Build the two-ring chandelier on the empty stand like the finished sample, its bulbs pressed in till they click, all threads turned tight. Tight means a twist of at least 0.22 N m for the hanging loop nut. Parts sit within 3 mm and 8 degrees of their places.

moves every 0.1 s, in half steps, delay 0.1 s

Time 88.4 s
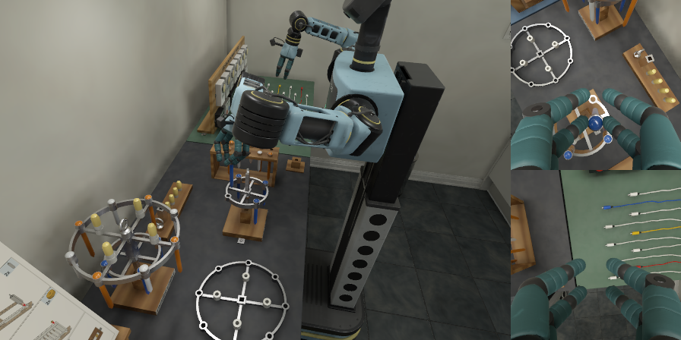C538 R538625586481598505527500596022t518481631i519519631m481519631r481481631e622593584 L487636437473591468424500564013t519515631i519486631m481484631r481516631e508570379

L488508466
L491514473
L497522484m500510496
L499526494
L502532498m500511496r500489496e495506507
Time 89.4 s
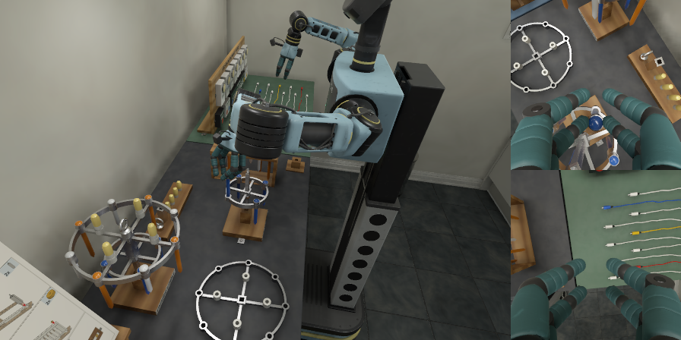C538 R538625586481598505527500596022t518481631i519519631m481519631r481481631e622593584 L485647432473591468423500564013t519515631i519486631m481485631r481516631e508575376

L504586497
L504572497
L504556499
L502534498m500512495
Lr500487495
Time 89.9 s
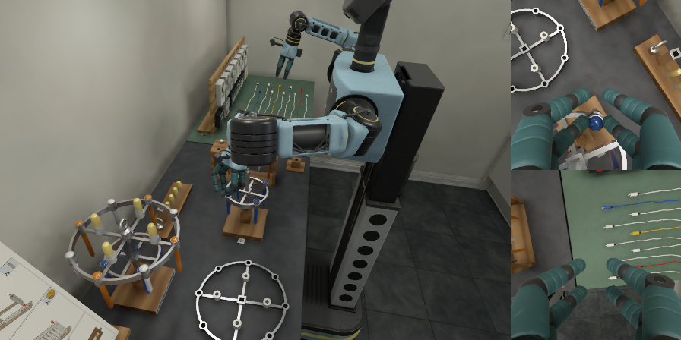C538 R538625586481598505527500596022t518481631i519519631m481519631r481481631e622593584 L485663431473591468423500564013t519515631i519486631m481485631r481516632e505582379

hold
hold
hold
Lt500506500i500493500m500506496r500493496
Lt500510500i500490500m500500497r500498496
Li500491500m500499497r500500496
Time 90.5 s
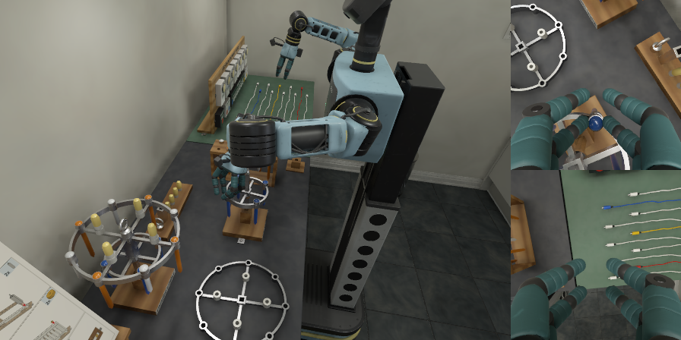C538 R538625586481598505527500596022t518481631i519519631m481519631r481481631e622593584 L485665431473591468423500564015t519516631i519485631m481484631r481515631e505583379

Lm500498498r500502498
Lm500498499r500503499
Lm500497500r500504500
L502496498i500499500m500494502r500506502
L500474498r500506502
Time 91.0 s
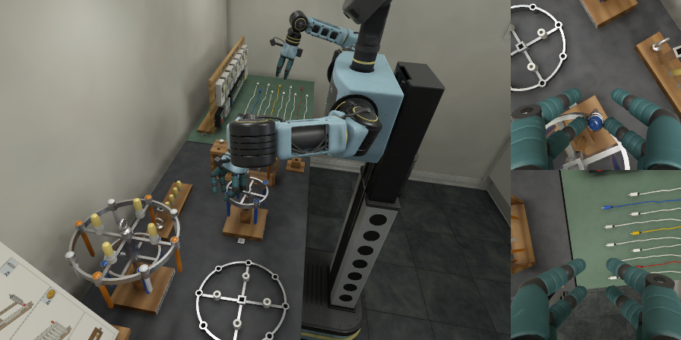C538 R538625586481598505527500596022t518481631i519519631m481519631r481481631e622593584 L485665431473591468423500564033t519525631i519476631m481481628r481519628e505583379

L494456499500504500500m500495502r500505502e507474495
L472462503500518500500
L446486507500534500500
L427512511502544500500
L417526511502550500500
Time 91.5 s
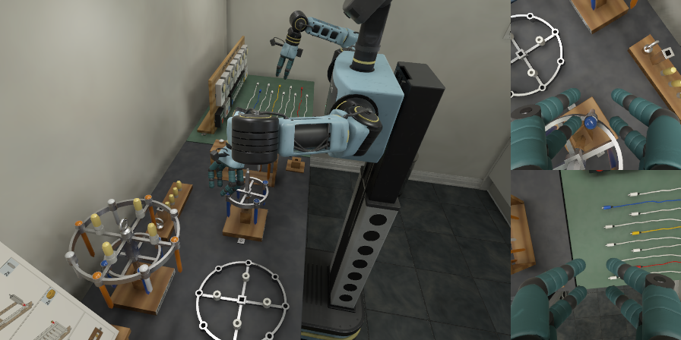C538 R538625586481598505527500596022t518481631i519519631m481519631r481481631e622593584 L481660432471591470428500570033t519525631i519475631m481475631r481525631e506580378

L415534511502552500500
L415536511502554500500
L415536511502554500500
L413534511502556500500
L413536511502556500500e494516509
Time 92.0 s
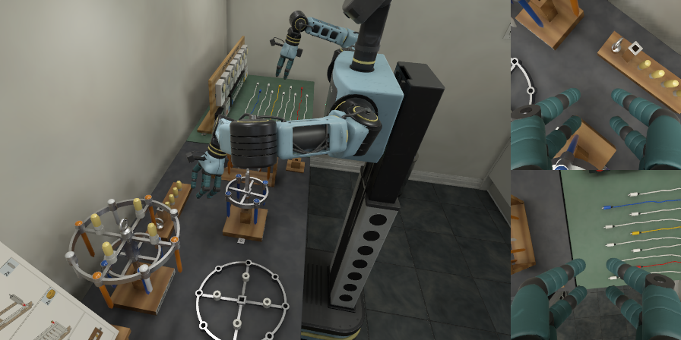C538 R538625586481598505527500596022t518481631i519519631m481519631r481481631e622593584 L465666435464592482456500590033t519525631i519475631m481475631r481525631e505583378

L412536509502554500500e491518516
L412536509502554500500e488518522
L413536511500554500500e489524520
L413534511500554500500e486530527
L413536511502554500500e487536529
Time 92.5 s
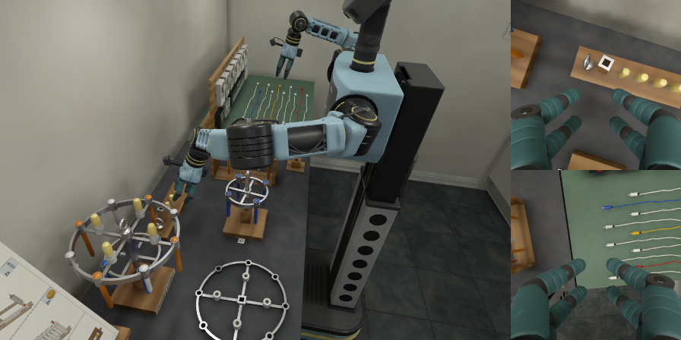C538 R538625586481598505527500596022t518481631i519519631m481519631r481481631e622593584 L447673438462592496490500600033t519525631i519475631m481475631r481525631e503587381

L413536511502554500500e486536535
L415534511502552502500e485546541
L426528509502544502500e489542539
L445522508500534502500
L466514504500522502500
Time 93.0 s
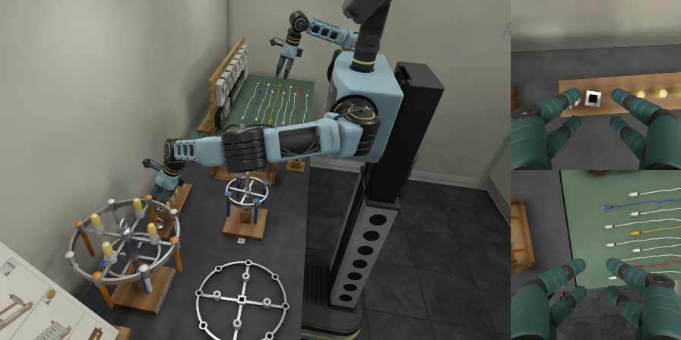C538 R538625586481598505527500596022t518481631i519519631m481519631r481481631e622593584 L431680440464593509525500597033t519525631i519475631m481475631r481525631e500594388

hold
hold
L500500498
hold
hold
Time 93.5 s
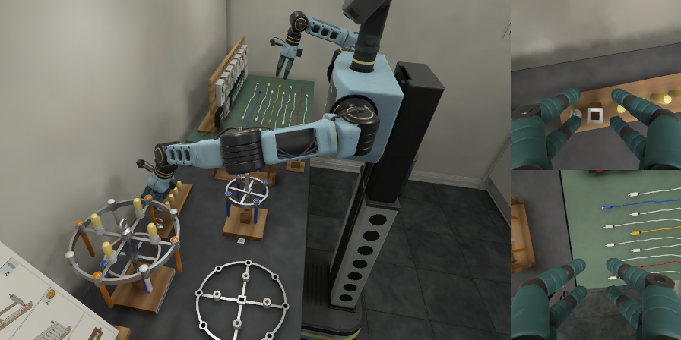C538 R538625586481598505527500596022t518481631i519519631m481519631r481481631e622593584 L426682441465593513534500594033t519525631i519475631m481475631r481525631e500597391

L500516498500502500500
L499532496500504500500
L499542496500506500500
L500542498
L502538498
L502534500
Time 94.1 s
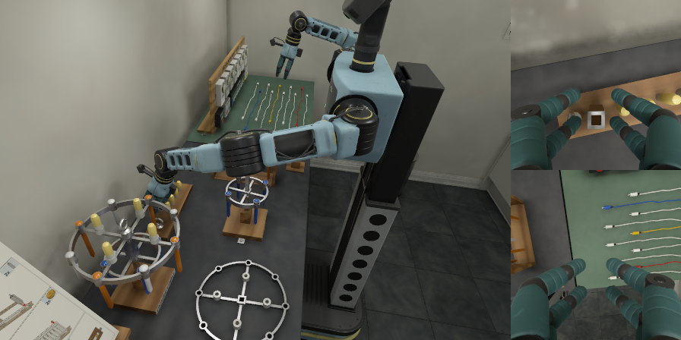C538 R538625586481598505527500596022t518481631i519519631m481519631r481481631e622593584 L426687441465593513536500593033t519525631i519475631m481475631r481525631e500601393

L504524497
hold
hold
Lt500496500i500505500m500505500r500496500
hold
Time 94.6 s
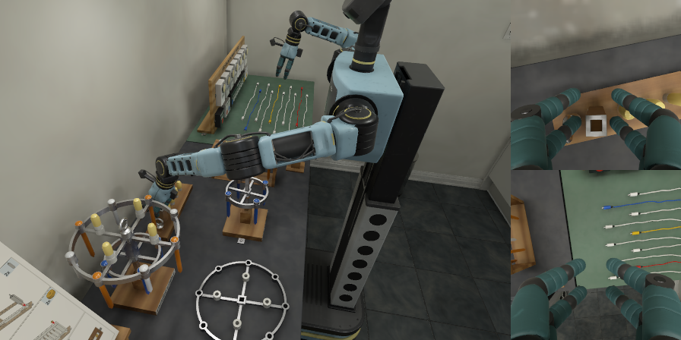C538 R538625586481598505527500596022t518481631i519519631m481519631r481481631e622593584 L426692441465593514537500593033t519525631i519475631m481475631r481525631e500603394

Lt500496500i500505500
Lt500496500i500505500m500505500r500496500
Lt500496500m500504500r500496500
hold
Lt500498499i500505498m500505498r500496499
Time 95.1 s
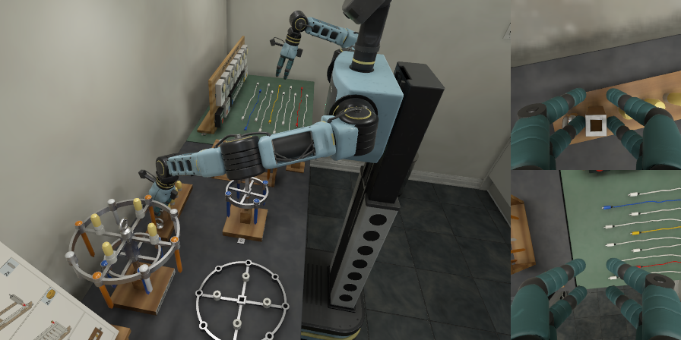C538 R538625586481598505527500596022t518481631i519519631m481519631r481481631e622593584 L426692441465593514537500593020t519518631i519482631m481481631r481520631e500604394

Lt500491496i500516493m500516493r500484494
L502494498t500484493i500525487m500527487r500474488
L502474498t500485493i500523488m500528486r500472486
L502446498t500492496i500512493m500526487r500474487
L502412498t500508504i500486506m500500501r500498501
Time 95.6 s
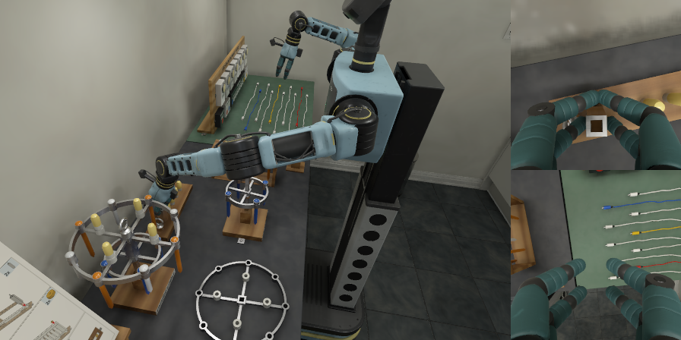C538 R538625586481598505527500596022t518481631i519519631m481519631r481481631e622593584 L426691441465593514537500593000t519508627i519497625m481484630r481518630e500603394

L502386500t500509504i500485506
L502368500m500500502
L502356498r500496500
L502350498i500498501m500503500
L502348498r500496499
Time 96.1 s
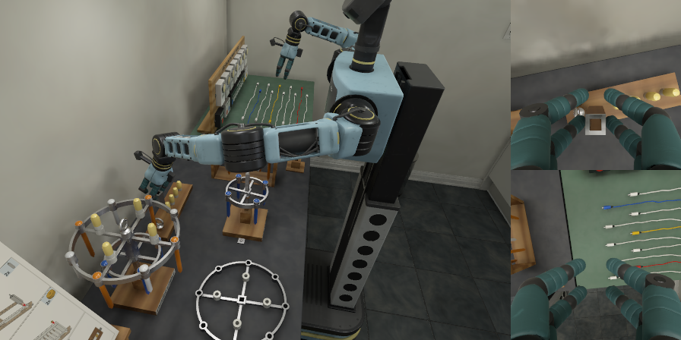C538 R538625586481598505527500596022t518481631i519519631m481519631r481481631e622593584 L426671441465593514537500593017t519517631i519484630m481481632r481519632e501592388

L502346498m500504499e512430488
L502348500m500505498r500496498
L502352500r500495498
L504364499m500506497
L504388497
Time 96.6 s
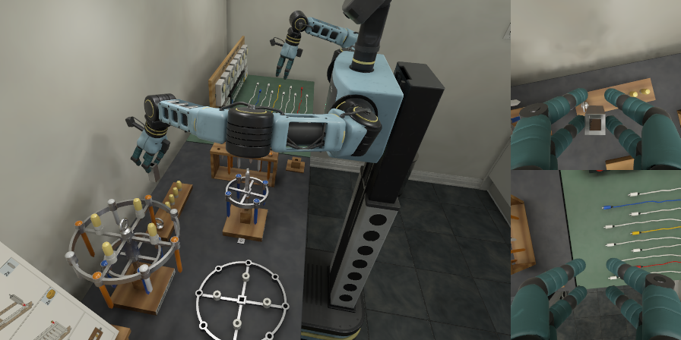C538 R538625586481598505527500596022t518481631i519519631m481519631r481481631e622593584 L425642441465592514537500593018t519517631i519483631m481481632r481518632e503579384

L504418497
L502452498m500506498r500494498
Lm500507498
hold
L502496498
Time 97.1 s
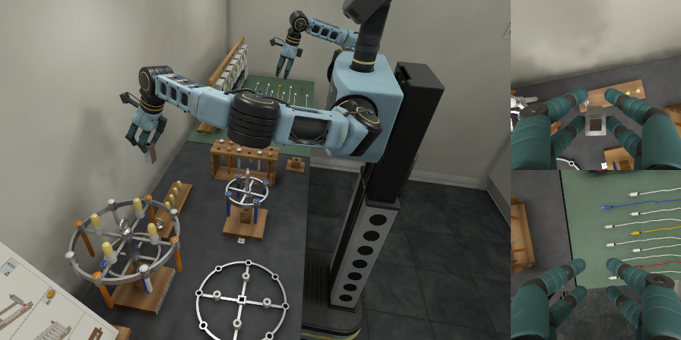C538 R538625586481598505527500596022t518481631i519519631m481519631r481481631e622593584 L426626441465593514537500593018t519517631i519483631m481482631r481518632e504574385

Lm500508498r500493498
hold
Lr500493497
hold
Lm500509497r500492497 B498503500
B494511500
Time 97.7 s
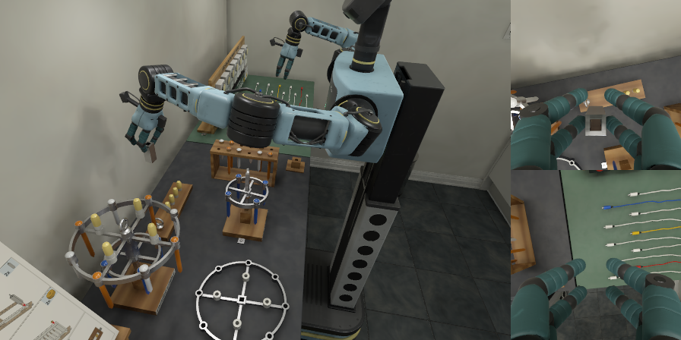C538 R538625586481598505527500596022t518481631i519519631m481519631r481481631e622593584 L426626441465593514537500593018t519517631i519483631m481482631r481518631e504574385

B487523500
B481535500
L508498486502500500500m500510497r500491497 B475545500
L506498489 B471552500
B468556500
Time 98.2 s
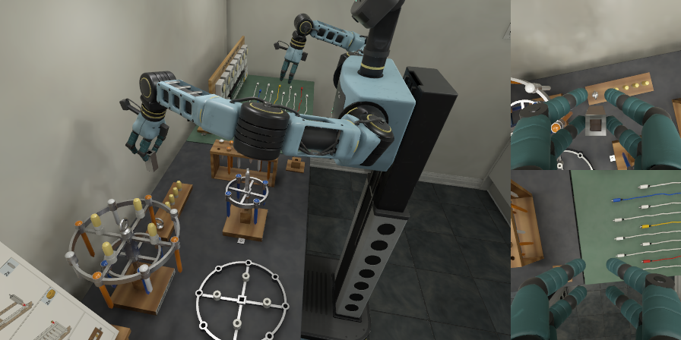C538 R543625572481598505527500596022t518481631i519519631m481519631r481481631e627593570 L430626427465593513537500593018t519517631i519483631m481482631r481518631e510574370

Lm500510497r500490497 B468557500
B470554501
B473549501
Lm500511496 B477541500
Lr500489497 B483531500
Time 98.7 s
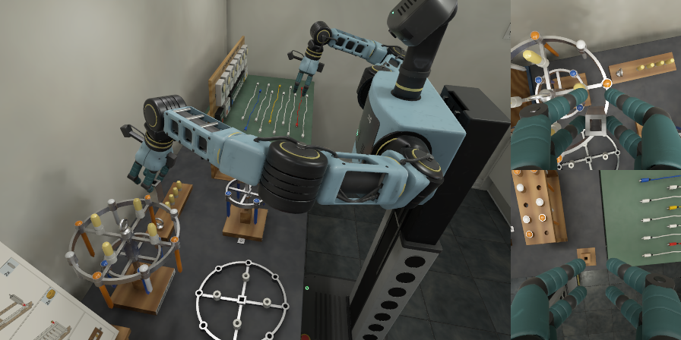C538 R553624540481598505527500596022t518481631i519519631m481519631r481481631e637593540 L442626395465593514537500593018t519517631i519483631m481482631r481518631e520574340

B490519500
hold
Lm500511496
Lm500512496r500488496
hold
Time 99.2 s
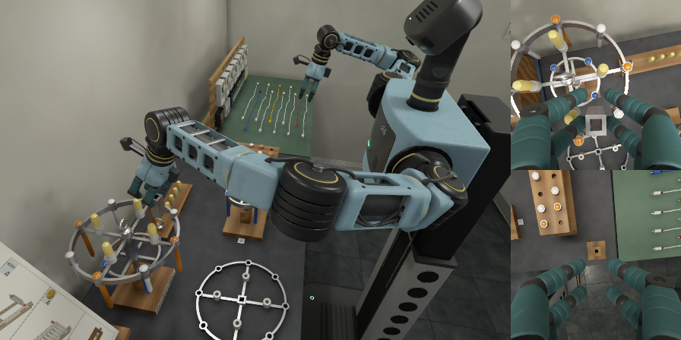C538 R556624531481598505527500596022t518481631i519519631m481519631r481481631e640593530 L445626386465593514537500593018t519517631i519483631m481482631r481518632e523574331

hold
hold
Lr500487496
hold
Lm500513496
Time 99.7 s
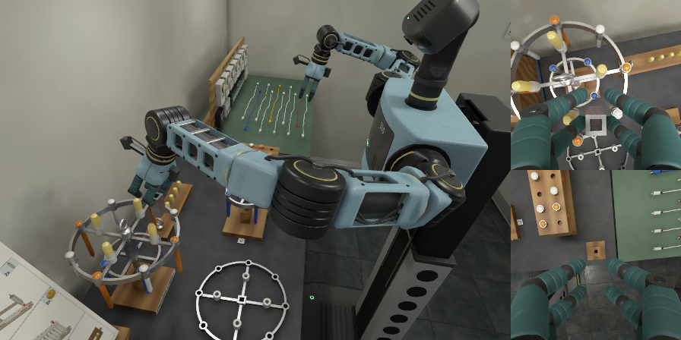C538 R557624531481598505527500596022t518481631i519519631m481519631r481481631e640593530 L445626386465593514537500593018t519517631i519483631m481482631r481518632e523574330

Lr500487495
hold
hold
Lr500487495
Lm500514495r500486495
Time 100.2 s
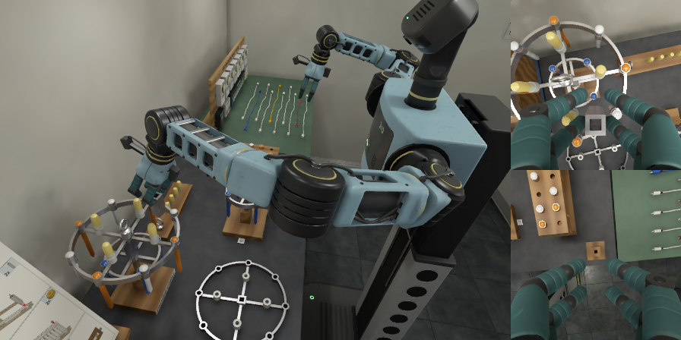C538 R557625531481598505527500596022t518481631i519519631m481519631r481481631e640593530 L445626386465593514537500593018t519517631i519483631m481482632r481517631e523574330

hold
L512500508
L526500522500498500500
L549502546500496500500m500515494
L573502570500494500500
L593504591500494500500r500486494
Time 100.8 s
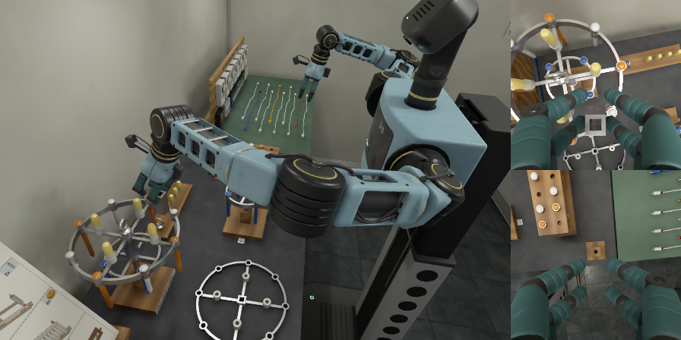C538 R556625531481598505527500596022t518481631i519519631m481519631r481481631e640593530 L447626389465593513536500593018t519517631i519483631m481482632r481517631e524573330

L606504603500494500500m500515494
L610504608500492500500r500485494
L613504610500492500500e495470554
L615506610502492498500m500516494e495470564
L613506610502492500500
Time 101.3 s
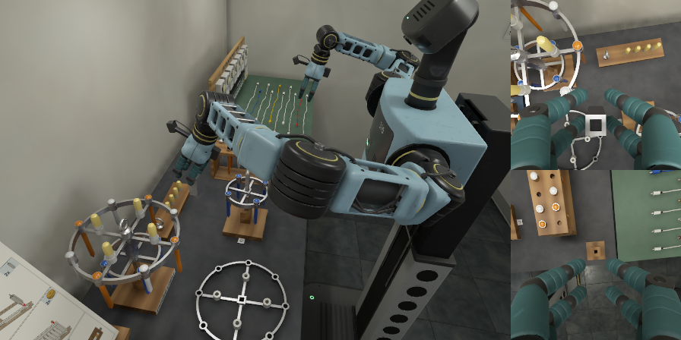C538 R557625532481598505527500596022t518481631i519519631m481519631r481481631e640593530 L466627409464593511531501595018t519517631i519483631m481483631r481518631e523569336

L615506610502492500500
L613506610500492500500
L608506605500492498500r500484494
L600506596
L581504577502496500500
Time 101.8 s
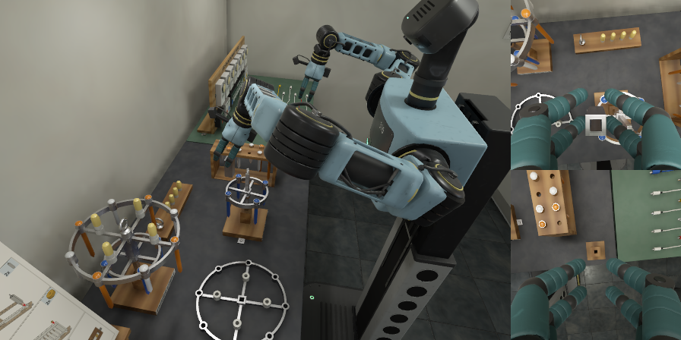C538 R557625532481598505527500596022t518481631i519519631m481519631r481481631e640593530 L488628431463593509526501597018t519517631i519483631m481483631r481518631e523563352

L558502555502496500500
L536500532m500517493
hold
Lr500483493
hold
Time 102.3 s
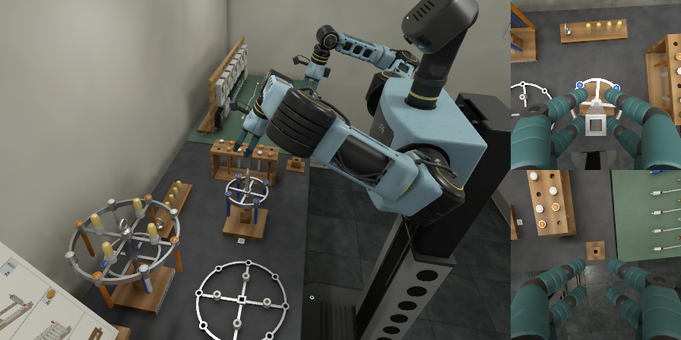C538 R557625532481598505527500596022t518481631i519519631m481519631r481481631e640593530 L499629443463593508523500597018t519517631i519483631m481483631r481518631e524563363

hold
L502508498500504500500
L502520498500508500500
L502528498500508500500r500482493
L502532498m500518493
L502532498
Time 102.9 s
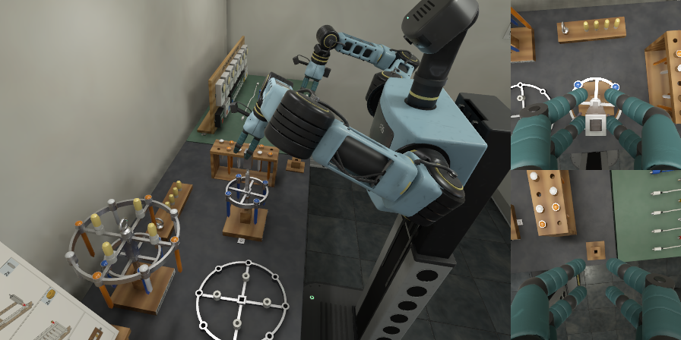C538 R557625532481598505527500596022t518481631i519519631m481519631r481481631e640593530 L499632443464593510526500597018t519517631i519483631m481483631r481517631e523564363

L504536497
L504550497e496514511
L504566497
L502580498
L501586496r500481493
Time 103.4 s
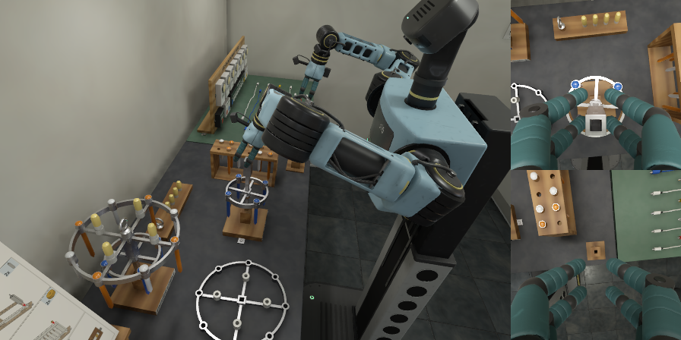C538 R557625532481598505527500596022t518481631i519519631m481519631r481481631e640593530 L499640443464593510527500596018t519517631i519483631m481483631r481517631e522567364

L501576496
L504560497
L504538497m500519492
hold
hold
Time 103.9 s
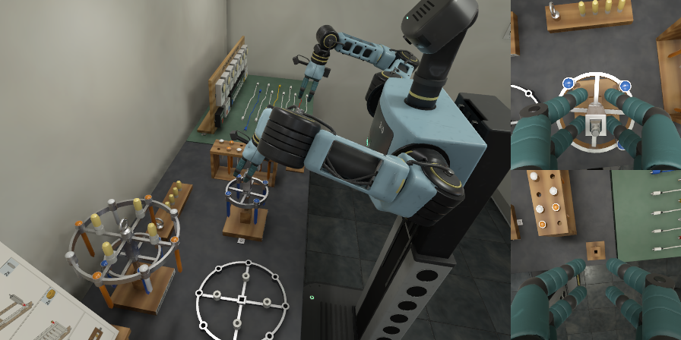C538 R556625532481598505527500596022t518481631i519519631m481519631r481481631e640593530 L499654443464593510527500596018t519517631i519483631m481483631r481517631e520573367

hold
Lr500480492
hold
Lt500506500i500493500m500513493r500487493
Lt500510500i500490500m500508494r500492494
Lm500506495r500493495
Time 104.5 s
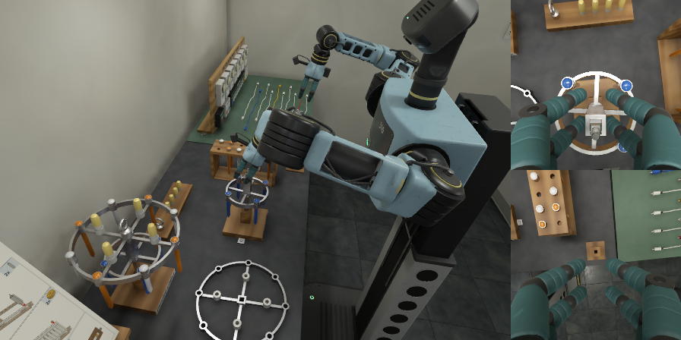C538 R557625532481598505527500596022t518481631i519519631m481519631r481481631e640593530 L499655443464593510527500596024t519520631i519480631m481482631r481517631e520573367

Lm500505496r500495496
Lm500503497r500496497
Lm500502498r500498498
R501496494t500499500i500501500m500501500r500499500 L502494498m500501499r500499499
R495482474500502500500 L502476498m500500501r500501500
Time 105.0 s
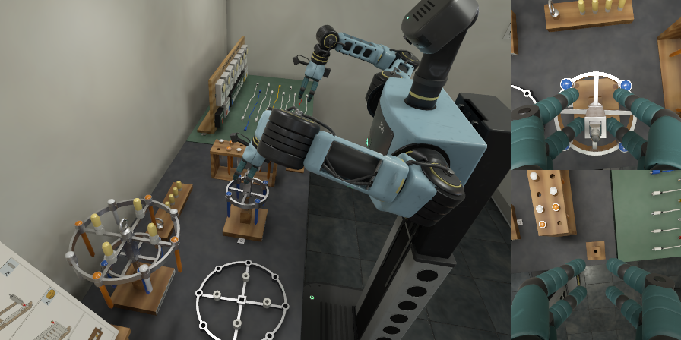C538 R557625532481598505527500596022t518481631i519519631m481519631r481481631e640593530 L499655443464593510527500596037t519527631i519473631m481481628r481518628e520573367

R487464448500502498500 L502452498m500498501r500502501
R477448415499504496500 L501432496m500497502r500503502
R470440389499506496500 L500424490t500496500i500505500r500499502
R465444372499506494500 L495432462499502496500m500497502r500499502
R462454363497506494500 L491448426497506492500t500496500m500497501r500499501
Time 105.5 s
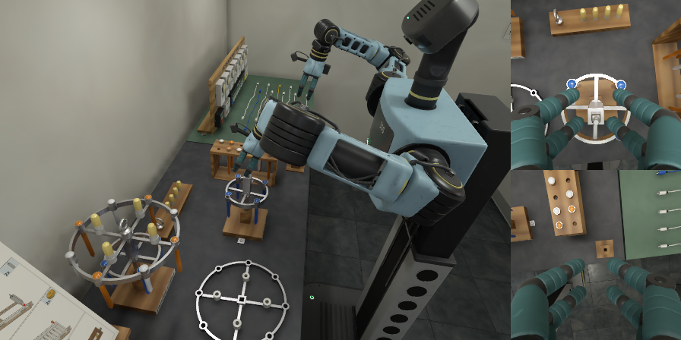C538 R553617519483598506529500596023t518480631i519520631m481520631r481480631e633592534 L499645443464593510527500596034t519525631i519475631m481478630r481520630e521569365

R461470357497508494500 L485468391496508489500i500501500m500499501r500502501
R460482353497508494500 L483484367496510487500t500492498i500513496m500514497r500488496e507492377
R459492351497508494500 L481494355496510487500t500498500i500502500m500504500r500500501
R459500351497508494500e329474487 L482500351495510485500t500491497i500514495m500514495r500486495
R462512352497506494500 L484510353493510485500t500502502i500496502m500496502r500505502
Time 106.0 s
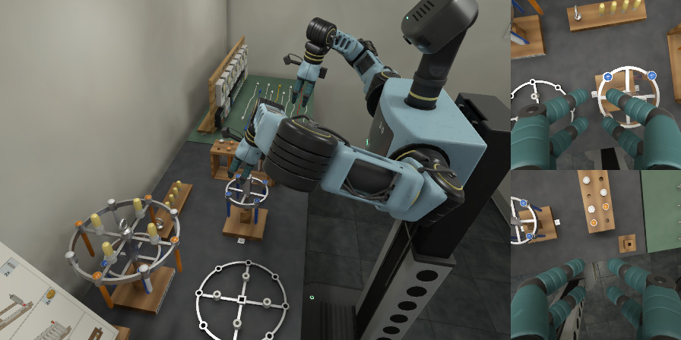C538 R545612492487599506534499594023t518480631i519520631m481520631r481480631e604588540 L496640421471595510532500595019t519519630i519484630m481483630r481515630e522566345

R462524354497508496500 L483520355493510485500t500502502m500496502
R463544360497506496500 L483538359493510485500t500504502
R465564368497506496500 L484554363494508487500
R466582378495506497500 L486572373494508487500r500502500e534540419
R470596387495506497500 L487586382494508487500m500499500
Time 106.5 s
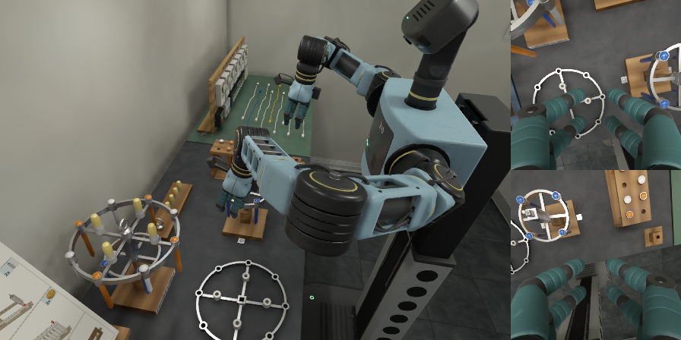C538 R537619465490599505538499593023t518480631i519520631m481520631r481480631e573584531 L492646394481598508538500592023t519520631i519481631m481481631r481519631e528572322

R473606395495506497500 L487596391494508489500
R474610399495506497500e418538429 L488600395494508489500e522556453
R474612399495506497500 L488604397494508491500e523564455
R472612399 L488604397494508491500
R472612401498506498500 L490604396492508491500
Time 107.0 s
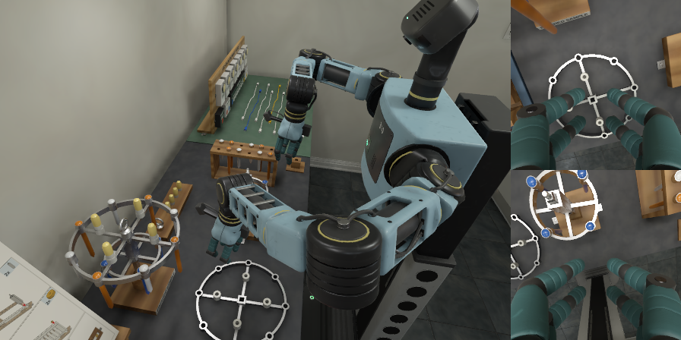C538 R531639444494600504542499591024t518480631i519520631m481520631r481480631e554591518 L489665373489599506543499590024t519520631i519480631m481480631r481520631e534581310

R472612401498506498500 L489602394492508491500e518556475
R473614403496506499500 L488602397492508491500
R475614403496506499500 L488602399494506491500
R473614403 L489596404494506491500
R473612403496504499500 L491586414495506493500
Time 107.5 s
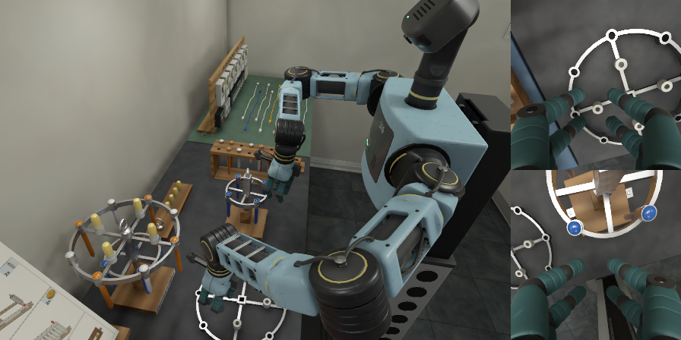C538 R526661425497600503545499589024t518480631i519520631m481520631r481480631e543601500 L487686352497600502548499588024t519520631i519480631m481480631r481520631e537592305

R473612403496504499500 L494568432495506495500
R473612403496506499500 L496546452
R473612405496506499500 L499526474
R473610407498506498500
R478596419 L501502496498500500500
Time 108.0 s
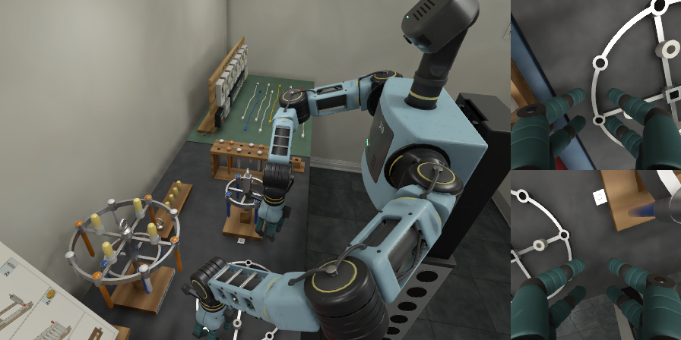C538 R520683405500600502549499587024t518480631i519520631m481520631r481480631e540612480 L486697341500600500551500586024t519520631i519480631m481480631r481520631e537597305

R482580434498504500500
R485558452
R490542467496502503500
R493524483 L503498504
hold
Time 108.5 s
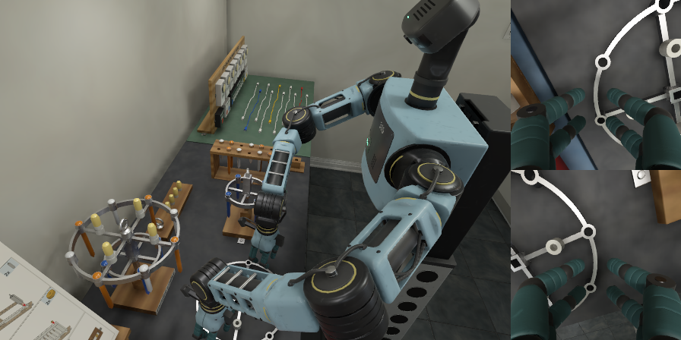C538 R517696394501600501550499586024t518480631i519520631m481520631r481480631e543619463 L486697340500600500551500586024t519520631i519480631m481480631r481520631e537597306

R500504498
hold
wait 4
R503500504 L503498504
R501500506 L503496506
hold
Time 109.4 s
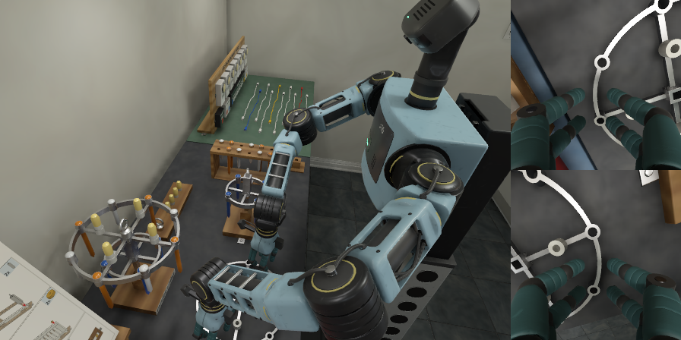C538 R517697393500600500550500586024t518480631i519520631m481520631r481480631e543620462 L486697340500600500551500586024t519520631i519480631m481480631r481520631e537597306

hold
R503498504
hold
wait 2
R502518502 L502518502
R502536502 L502538502e492526512
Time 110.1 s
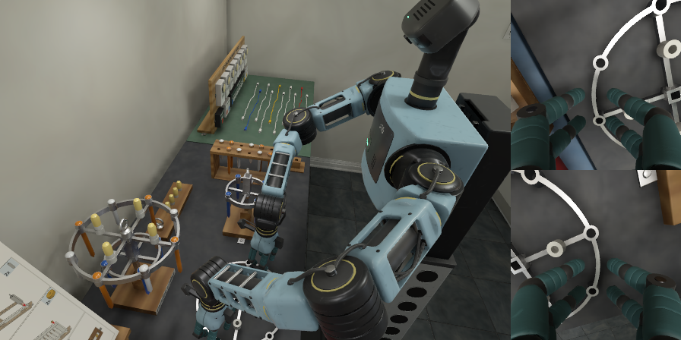C538 R517697393500600500550500586024t518480631i519520631m481520631r481480631e543620462 L486697341500600500551500586024t519520631i519480631m481480631r481520631e537597306

R502548500 L502550502
R502550502 L502550502
R502546502 L502546500
R502540502 L504540501
R504526501 L502526502
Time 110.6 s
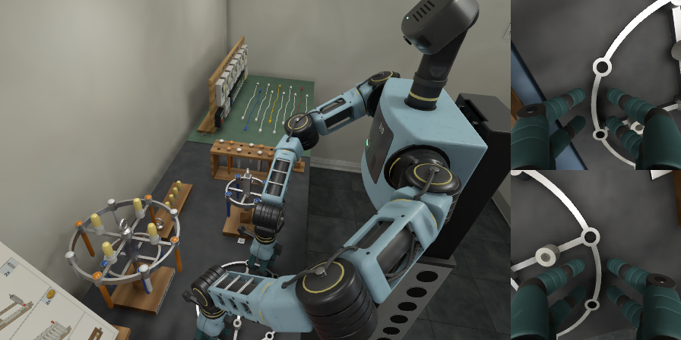C538 R516705393500600500551500586024t518480631i519520631m481520631r481480631e545624460 L486706341500600500551500586024t519520631i519480631m481480631r481520631e535602308

R502514502 L504514501
L502504502
Rt500504500i500495500m500495500r500505500 Lt500494500i500505500m500505500r500495500
hold
Rt500504500i500495500m500495500r500505500 Li500506500m500505500r500495500
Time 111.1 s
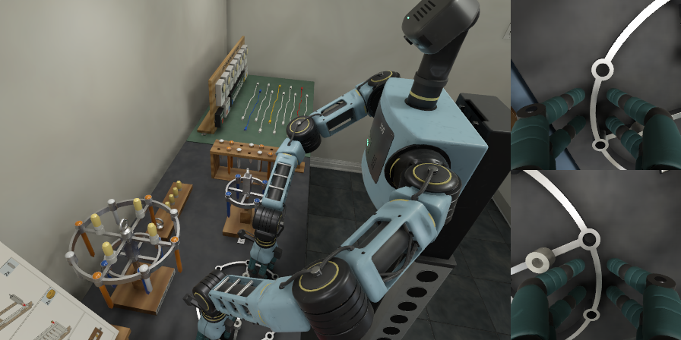C538 R517709393500600500550500586022t518481631i519520631m481520631r481481631e546625458 L486709341500600500551500586022t519519631i519481631m481481631r481519631e535604309

Rt500504500i500495500m500495500r500505500 Lt500494500i500506500m500505500r500495500
Rt500504500i500495500m500495500r500505500 Lt500494500i500505500m500505500r500495500
Rt500504500i500495500m500495500r500505500 L502502500500500500500t500494500i500506500m500505500r500495500
R502502502t500504500i500495500m500495500r500505500 Lt500494500i500501500m500505500r500495500
Rt500504500i500495500m500495500r500505500 Lt500494500m500506500r500495500
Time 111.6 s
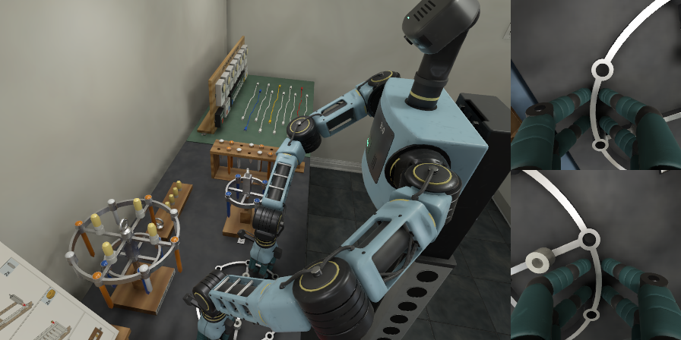C538 R517709393500600500551500586009t518488631i519513631m481513631r481488631e546625458 L486709341500600500551500586006t519510631i519488632m481488631r481511631e535604309

Rt500505500i500494500m500500499r500505500 Lt500499499m500501499r500495500
Rt500505500i500499500m500501500r500503500 Lt500497499i500504499m500504499r500499500
Rt500506497i500489495m500489495r500511495 Lt500485492i500524488m500524488r500480489
Rt500518489i500469480m500469482r500529481 Lt500473483i500540472m500540472r500464473
Rt500528480i500456463m500456465r500541464 Lt500466474i500546458m500546457r500457458
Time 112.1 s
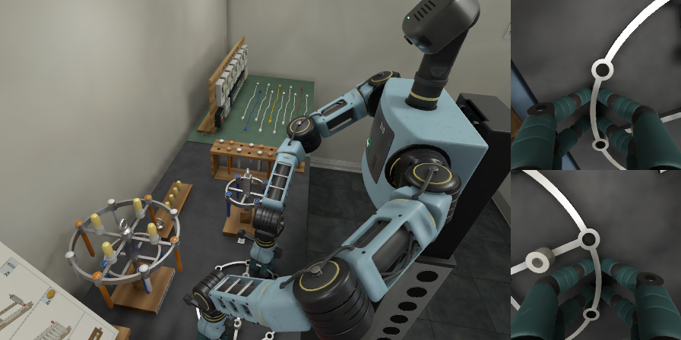C538 R517709393500600500551500586002t518493631i519511632m481511631r481492631e546625458 L486709341500600500551500586001t519507631i519489631m481490631r481507631e535604309

Rt500530477i500454457m500455459r500543458
Ri500455458 Lm500545458
Lt500468475
Ri500456459
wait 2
R502482502 L503482504
R502462502 L503462504
R502446502 L503446504502498500500
